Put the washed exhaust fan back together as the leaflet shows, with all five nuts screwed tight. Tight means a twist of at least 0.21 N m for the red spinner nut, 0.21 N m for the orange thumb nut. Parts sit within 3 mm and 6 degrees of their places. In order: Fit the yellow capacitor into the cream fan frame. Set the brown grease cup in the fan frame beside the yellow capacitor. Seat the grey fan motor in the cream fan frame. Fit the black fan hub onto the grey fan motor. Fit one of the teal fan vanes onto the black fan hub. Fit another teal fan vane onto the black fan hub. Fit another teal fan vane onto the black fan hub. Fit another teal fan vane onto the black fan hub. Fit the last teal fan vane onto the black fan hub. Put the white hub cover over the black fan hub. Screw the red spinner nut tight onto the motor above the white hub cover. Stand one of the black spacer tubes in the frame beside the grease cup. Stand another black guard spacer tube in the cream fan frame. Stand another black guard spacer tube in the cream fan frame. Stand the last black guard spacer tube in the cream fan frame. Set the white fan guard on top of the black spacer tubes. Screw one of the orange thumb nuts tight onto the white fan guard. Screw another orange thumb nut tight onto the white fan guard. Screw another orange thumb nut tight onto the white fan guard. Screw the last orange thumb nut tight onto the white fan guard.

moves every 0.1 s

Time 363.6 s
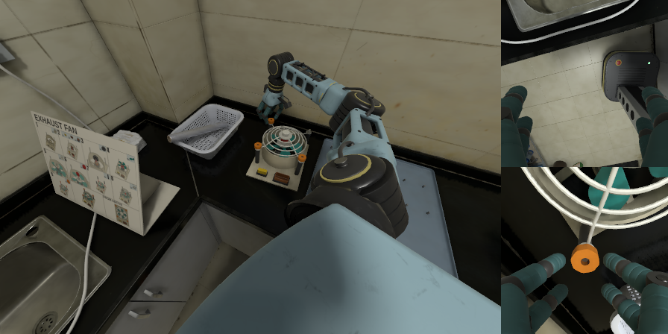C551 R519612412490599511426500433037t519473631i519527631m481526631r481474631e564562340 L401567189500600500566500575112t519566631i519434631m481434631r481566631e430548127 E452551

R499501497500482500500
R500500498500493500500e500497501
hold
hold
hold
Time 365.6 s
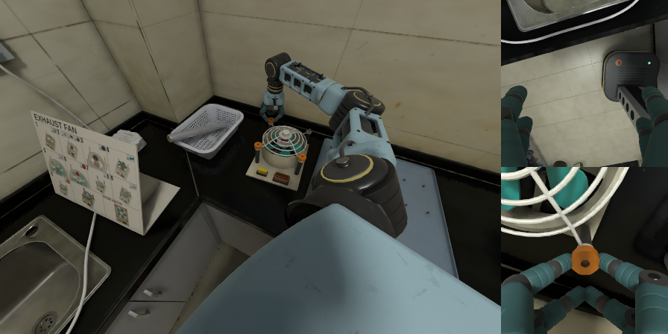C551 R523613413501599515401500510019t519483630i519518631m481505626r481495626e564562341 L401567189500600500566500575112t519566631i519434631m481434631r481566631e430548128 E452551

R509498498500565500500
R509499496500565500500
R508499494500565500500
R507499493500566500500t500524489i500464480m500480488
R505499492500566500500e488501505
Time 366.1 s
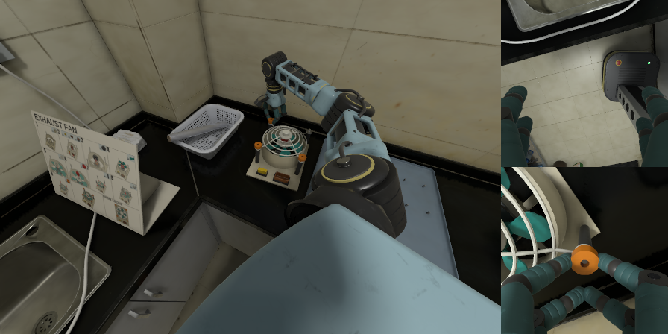C551 R526613411512599508445500584019t519483630i519518631m481505626r481495626e560564342 L401567189500600500566500575112t519566631i519434631m481434631r481566631e430548128 E452551

R504499492500565500500
R502499491500565499500t500523489i500465480r500519488
R500499491500565499500
R498499491500566500500i500466481m500481488r500518489
R496499491500566500500
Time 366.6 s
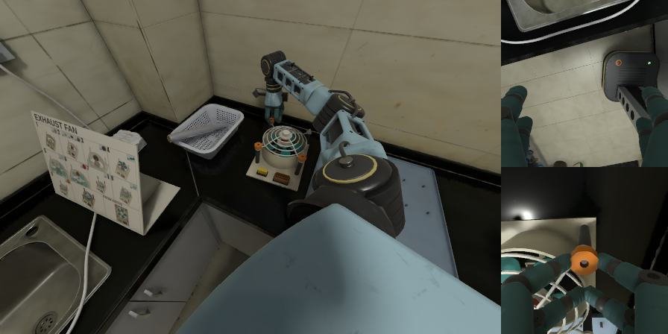C551 R526613406513599493548500588019t519482630i519518631m481505626r481495626e555565343 L401567189500600500566500575112t519566631i519434631m481434631r481566631e430548128 E452551

R495499492500558500500
R496499495500546500500
R497498497500534500500
R498498498500529500500
R498499498500527500500
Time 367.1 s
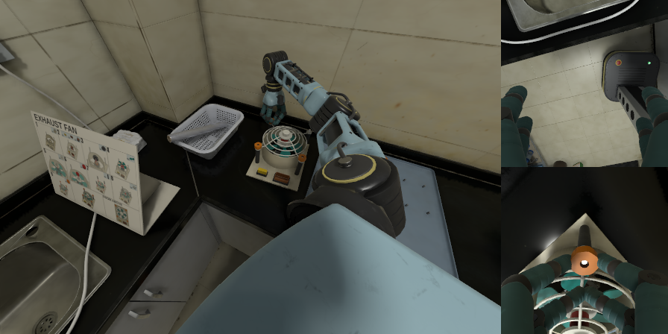C551 R524613405506599486590500543019t518482630i519518631m481505626r481495626e553567343 L401567189500600500566500575112t519566631i519434631m481434631r481566631e430548127 E452551

R497499498500526500500
R498499498500524500500
R498499499500520500500
R499499499500514500500
R500499499500508500500
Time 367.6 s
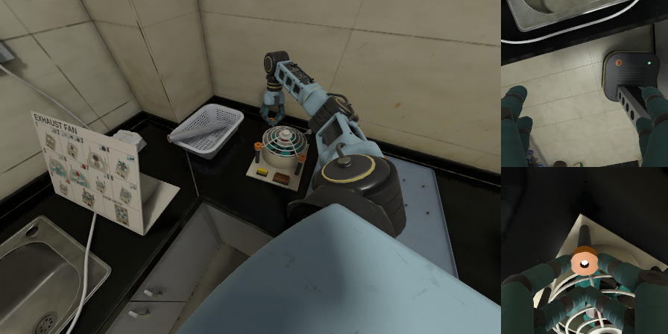C551 R523613404502599485599500516020t517482630i519518631m481505626r481495626e553567343 L401567189500600500566500575112t519566631i519434631m481434631r481566631e430548127 E452551

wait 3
Rt501512496i500481493m500490495r500510495
Rt500501500i500501500m500501500r500501500
Rt500498500i500502500m500502500r500498500
Rt500496500i500504500m500504500r500496500
Rt501492500i500507500m500512502r500488502
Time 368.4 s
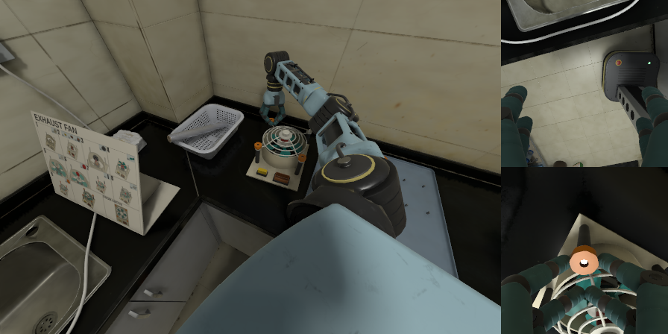C551 R523613404502599485599500514026t517479631i519521631m481508627r481492626e553567343 L401567189500600500566500575112t519566631i519434631m481434631r481566631e430548128 E452551

Rt501492500i500507500m500514503r500485503
Rt501496500i500504500m500514503r500486503
Rt501500500r500490503
Rm500506502
Rr500496501
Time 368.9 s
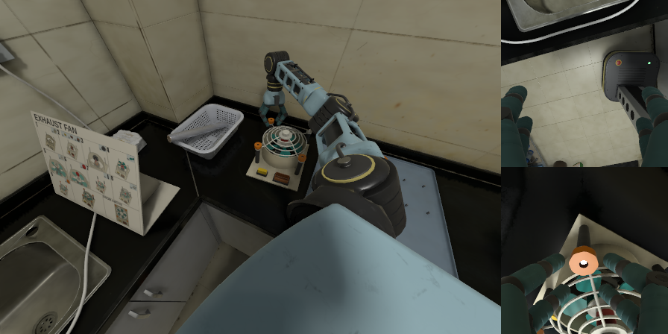C551 R523613404502599485599500513037t519473631i519527631m481525631r481475631e553567343 L401567189500600500566500575112t519566631i519434631m481434631r481566631e430548127 E452551

hold
Rm500501500
Rm500501500
hold
R501494499
R502486499
R510479497500495500500
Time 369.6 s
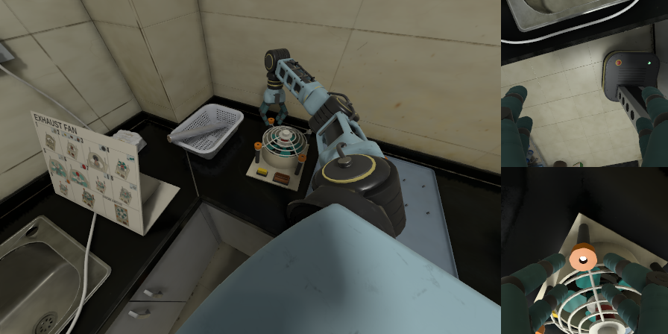C551 R523611404502599485599500513037t519473631i519527631m481526631r481474631e553567343 L401567189500600500566500575112t519566631i519434631m481434631r481566631e430548127 E452551

R524477494500486500500
R541480489499476500500e533484492
R557486486498467499500e544477486
R568491483497461499500e551469479
R574495481497457498500e552457474
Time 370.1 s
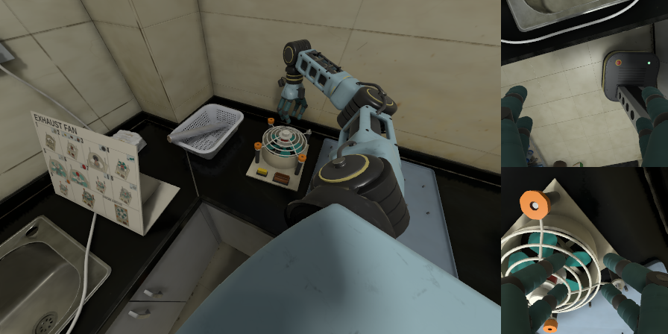C551 R544604400509599486584500554037t519473631i519527631m481526631r481474631e568559339 L401567189500600500566500575112t519566631i519434631m481434631r481566631e430548127 E452551

R576498480497455498500e546444469
R576499480498455498500e537438467
R576501480498455498500e528442465
R577503480498456498500e523454464
R578505480498456497500
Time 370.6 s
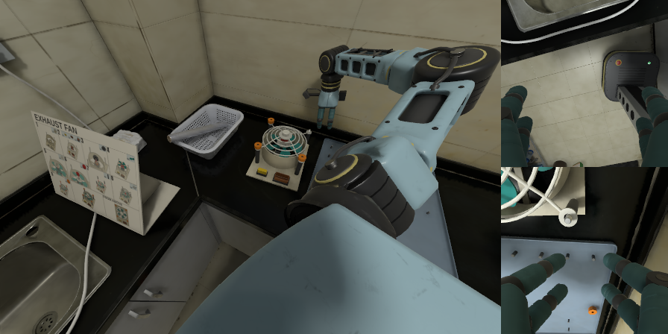C551 R578605392520598494531500595037t519473631i519527631m481526631r481473631e584535325 L401567189500600500566500575112t519566631i519434631m481434631r481566631e430548128 E452551

R577507480499456497500
R577509480500455497500
R576510480500455497500
R576512480500456497500
R575514480501456497500
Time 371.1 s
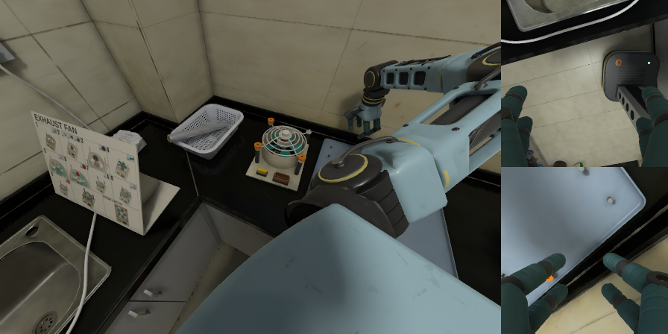C551 R611610384523597509465500594037t519473631i519527631m481526631r481473631e592528310 L401567189500600500566500575112t519566631i519434631m481434631r481566631e430548128 E452551

R575516480501457497500
R574519481502457497500
R567523483502461497500
R556526486502467497500
R539527490501476497500
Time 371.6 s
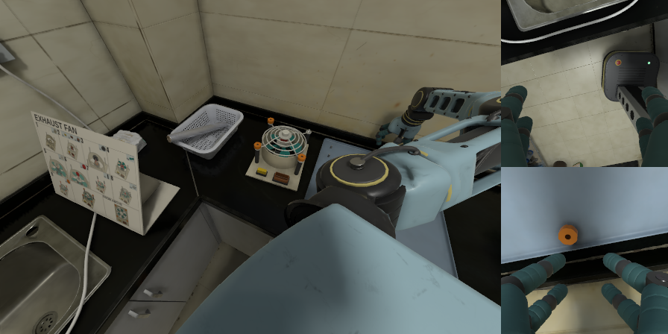C551 R638618378517596523421499562037t519473631i519527631m481526631r481473631e599539300 L401567189500600500566500575112t519566631i519434631m481434631r481566631e430548128 E452551

R521525495501486498500
R508518499
R501509501
hold
R499500500
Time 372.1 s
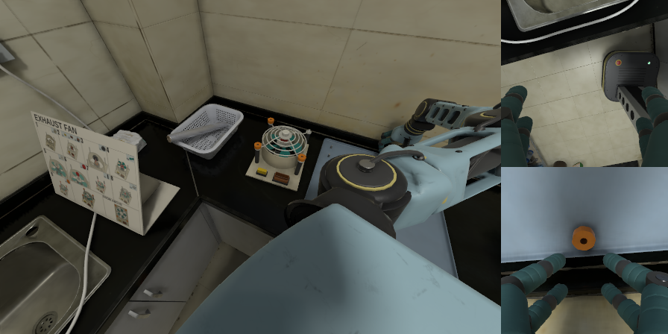C551 R644626376515595526414500552037t519473631i519527631m481526631r481473631e600545301 L401567189500600500566500575112t519566631i519434631m481434631r481566631e430548128 E452551

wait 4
R498499500
hold
hold
hold
R500501499500504500500
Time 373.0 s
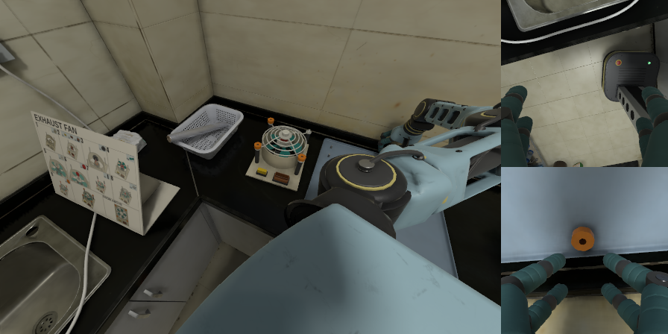C551 R644626377515595525414500552037t519473631i519527631m481526631r481473631e600545301 L401567189500600500566500575112t519566631i519434631m481434631r481566631e430548128 E452551

R500502498501508499500
R500503498502510499500
R500504497502511499500
R500504497502511499500
R500505497501511498500
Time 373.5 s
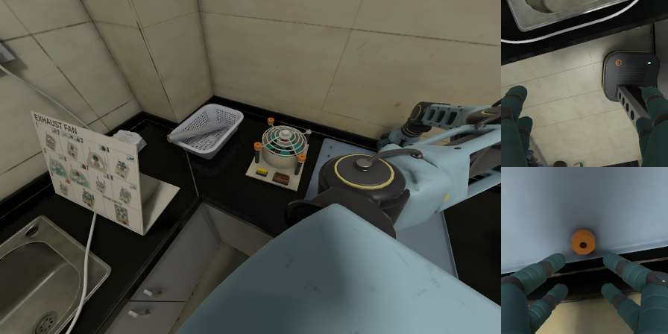C551 R644627376520595525422500563037t519473631i519527631m481526631r481473631e600544301 L401567189500600500566500575112t519566631i519434631m481434631r481566631e430548128 E452551

R500511498
R500518499
R500518499500501500500
R500513500
R499506500
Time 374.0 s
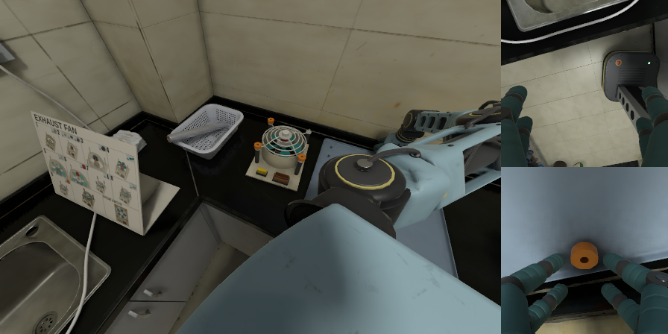C551 R644634375523594524427500568037t519473631i519527631m481526631r481473631e599546303 L401567189500600500566500575112t519566631i519434631m481434631r481566631e430548128 E452551

hold
hold
hold
Rt500506500i500494500m500494500r500506500
Rt500512500i500488500m500488500r500512500
Rt500509500i500491500m500491500r500509500
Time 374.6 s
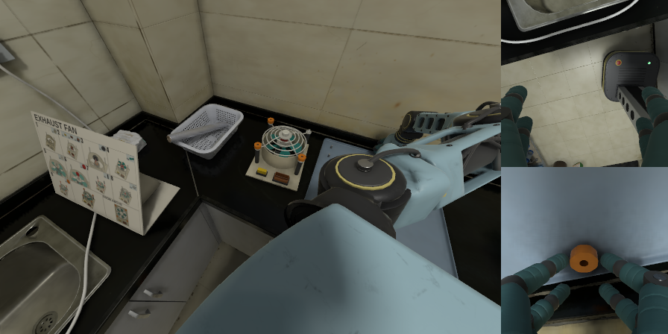C551 R644634375523594524427500568027t519479631i519522631m481522631r481478631e599546303 L401567189500600500566500575112t519566631i519434631m481434631r481566631e430548128 E452551

Rt500507498i500489497m500489497r500510497
Rt500514493i500476489m500479490r500521490
Rt500522489i500465480m500469482r500530483
R500498500t500522489i500465480r500525485
R498490500500499500500t500524489i500463479m500479487r500521487
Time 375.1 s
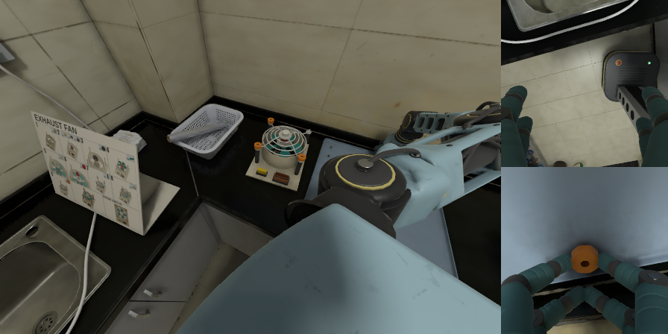C551 R644634375523594524427500568019t519483630i519518631m481505626r481495626e599546303 L401567189500600500566500575112t519566631i519434631m481434631r481566631e430548128 E452551

R495480500500497500500
R484470502500488500500i500463478
R470464505501478500500
R455462508501466500500
R444462511500458500500
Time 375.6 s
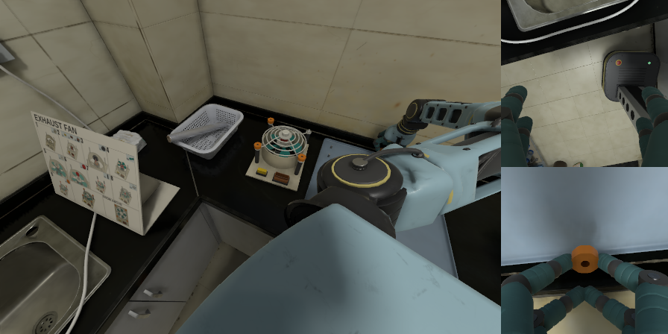C551 R636622377517594529413500550019t519483630i519518631m481505626r481495626e600539296 L401567189500600500566500575112t519566631i519434631m481434631r481566631e430548128 E452551

R436464513500452500500
R433467515500449501500
R431471515500447501500
R429473515500446501500e500505506
R428475515500445501500
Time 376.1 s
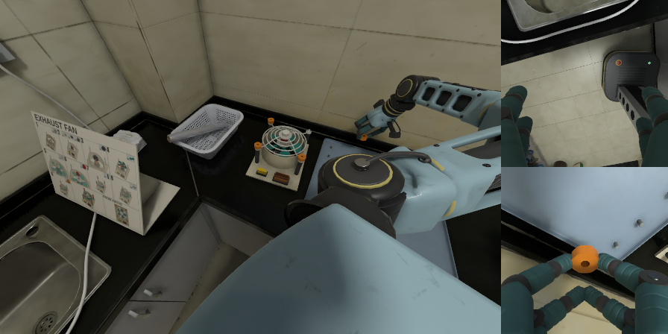C551 R607608383493594532403501477019t519483630i519518631m481505626r481495626e601538292 L401567189500600500566500575112t519566631i519434631m481434631r481566631e430548128 E452551

R427477516500445501500
R426480517500445501500
R426484517500445501500
R428488516500446501500
R432494515500449501500
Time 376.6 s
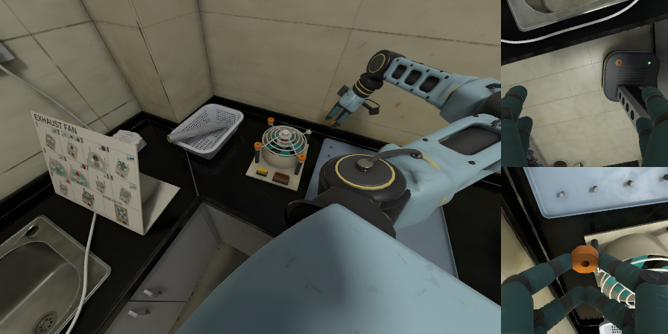C551 R575600390472595516451500413019t519483630i519518631m481505626r481495626e598542305 L401567189500600500566500575112t519566631i519434631m481434631r481566631e430548128 E452551

R444503512500458501500
R457511509500468501500
R475517505500481501500
R488519502
R497514500501498500500
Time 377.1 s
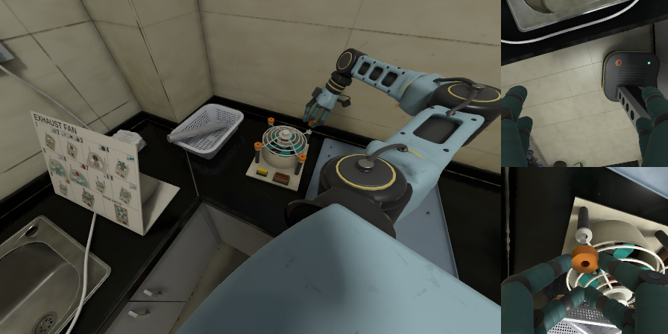C551 R557604393467594501494499400019t519483630i519518631m481505626r481495626e592546318 L401567189500600500566500575112t519566631i519434631m481434631r481566631e430548128 E452551

hold
hold
hold
hold
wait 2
R501499498
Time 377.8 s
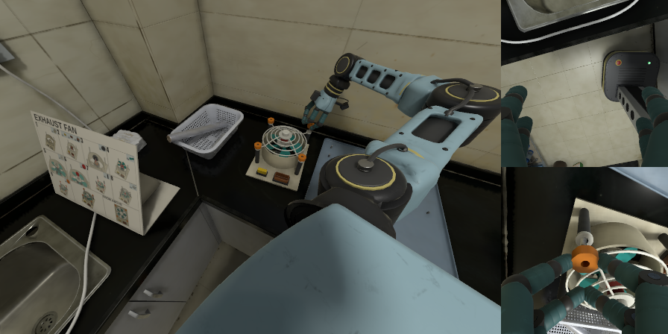C551 R557606393467594502494500400019t519483630i519518631m481505626r481495626e592546318 L401567189500600500566500575112t519566631i519434631m481434631r481566631e430548128 E452551

hold
hold
hold
R500502500
R499503501
R499504501
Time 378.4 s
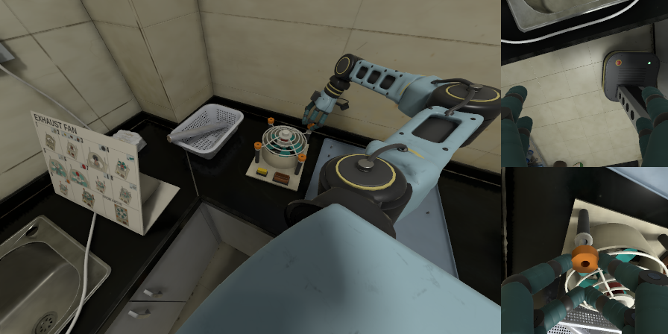C551 R557607393467594502494500400019t519483630i519518631m481505626r481495626e592546318 L401567189500600500566500575112t519566631i519434631m481434631r481566631e430548128 E452551

R499504500
R500504500
R500504499
R500504499
R500504499
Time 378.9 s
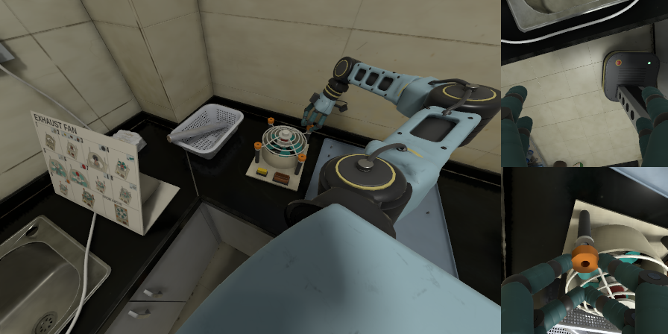C551 R557609393467594502494500400019t519483630i519518631m481505626r481495626e592546318 L401567189500600500566500575112t519566631i519434631m481434631r481566631e430548128 E452551

hold
hold
hold
Rt500523490i500462477
hold
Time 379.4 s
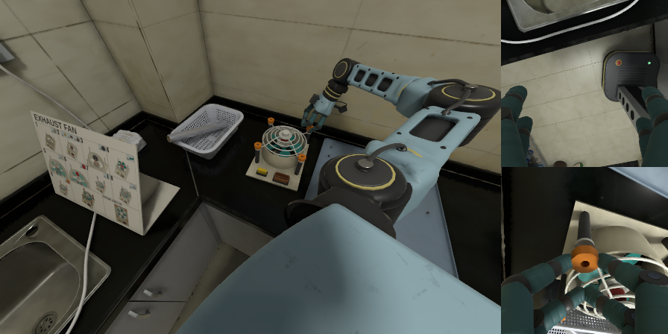C551 R557610393467594502494500400019t519483630i519518631m481505626r481495626e592546318 L401567189500600500566500575112t519566631i519434631m481434631r481566631e430548128 E452551

hold
R500502499
R500505499
R500505500
hold
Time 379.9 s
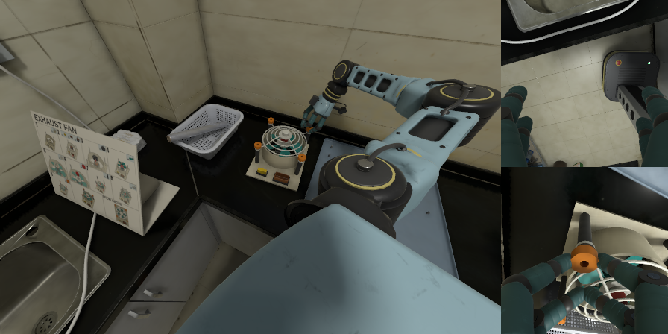C551 R557611393467594502494500400019t519482630i519518631m481505626r481495626e591547318 L401567189500600500566500575112t519566631i519434631m481434631r481566631e430548128 E452551

hold
R499501499t500523490i500464478r500520488
hold
R499501499500501500500
R499500500500507500500
R499500500500516500500
R500501502500528500500
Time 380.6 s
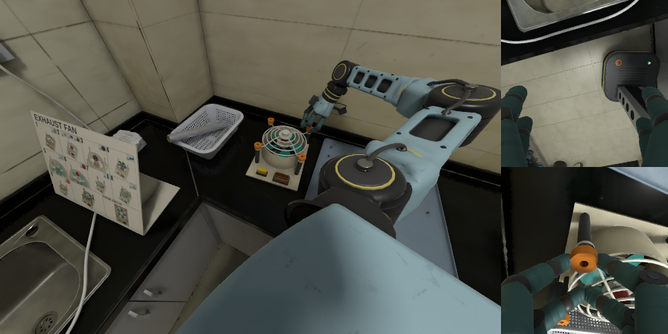C551 R557611394467594505486500401019t519482630i519517630m481505626r481495626e592546318 L401567189500600500566500575112t519566631i519434631m481434631r481566631e430548128 E452551

R500500504500537501500t500523490i500465480m500480488
R501500505500542501500
R502500505500545501500
R502500504500545501500
R503500504500545500500
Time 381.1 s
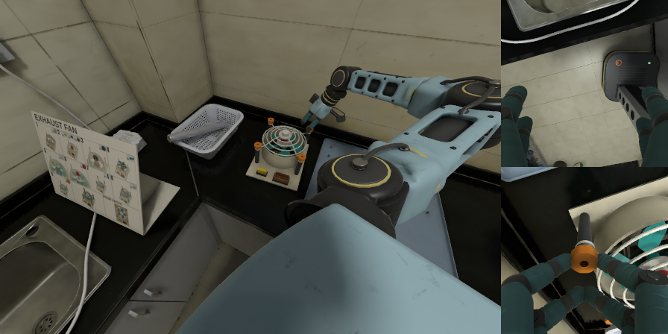C551 R558611396476594523432500427019t519482630i519517630m481505626r481495626e594542313 L401567189500600500566500575112t519566631i519434631m481434631r481566631e430548128 E452551

R503500504500544500500t500522491i500466481m500481488r500519489
R504501503500545500500
R504500503500545501500
R505500502501545501500e497496504
R505500502501544500500
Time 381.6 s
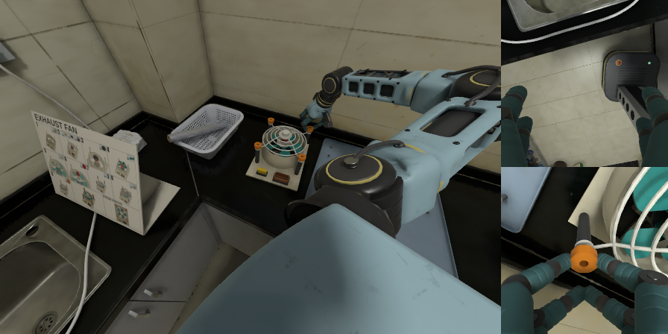C551 R561611397495594533401500486019t519482631i519517631m481505626r481495626e594537313 L401567189500600500566500575112t519566631i519434631m481434631r481566631e430548128 E452551

R505501501500545500500t500521491i500467482m500482489r500518489
R505501500500545500500
R505500500500545500500i500468482m500483489
R505500499500545500500
R505501498500545500500
